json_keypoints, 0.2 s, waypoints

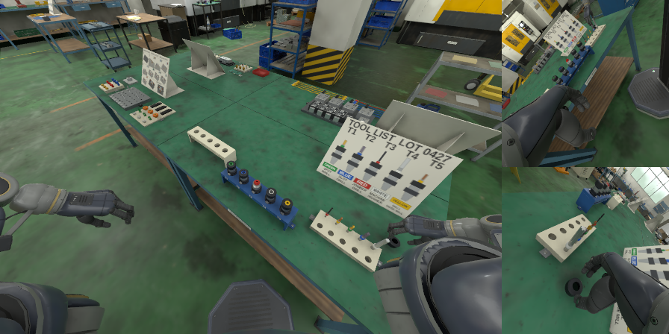R 257 -591 57, 0 0 -100, 58 82 0, 45, tips 15 18 124, 23 79 126, 6 78 125, -10 41 65, -21 39 59. L 340 373 225, 0 0 -100, -25 97 0, 40, tips 15 -19 124, 24 -74 125, 7 -74 125, -10 -40 66, -21 -39 60. Base. Camera 108 -7 712, 64 -6 -76, -9 -100 0
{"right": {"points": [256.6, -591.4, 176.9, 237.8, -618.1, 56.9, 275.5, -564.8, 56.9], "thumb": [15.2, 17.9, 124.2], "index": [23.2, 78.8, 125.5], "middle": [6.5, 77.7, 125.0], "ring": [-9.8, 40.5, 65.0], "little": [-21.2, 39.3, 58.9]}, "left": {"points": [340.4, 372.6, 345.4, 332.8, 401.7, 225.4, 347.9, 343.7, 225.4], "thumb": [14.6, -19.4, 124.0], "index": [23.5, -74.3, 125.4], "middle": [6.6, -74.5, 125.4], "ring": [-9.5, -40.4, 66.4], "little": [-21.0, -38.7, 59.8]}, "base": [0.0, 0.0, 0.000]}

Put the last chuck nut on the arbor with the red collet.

{"right": {"points": [256.6, -591.3, 144.9, 236.4, -620.1, 24.9, 276.9, -562.8, 24.8], "thumb": [15.2, 14.3, 124.1], "index": [23.2, 79.3, 125.5], "middle": [6.5, 79.8, 124.9], "ring": [-9.9, 40.6, 65.5], "little": [-21.0, 39.3, 58.9]}, "left": {"points": [339.7, 372.6, 345.4, 332.7, 402.2, 225.5, 347.8, 343.9, 225.3], "thumb": [14.7, -19.0, 124.0], "index": [23.6, -73.9, 125.4], "middle": [6.7, -74.4, 125.4], "ring": [-9.6, -40.5, 65.0], "little": [-21.3, -39.1, 59.4]}, "base": [-0.1, -0.6, 0.001]}
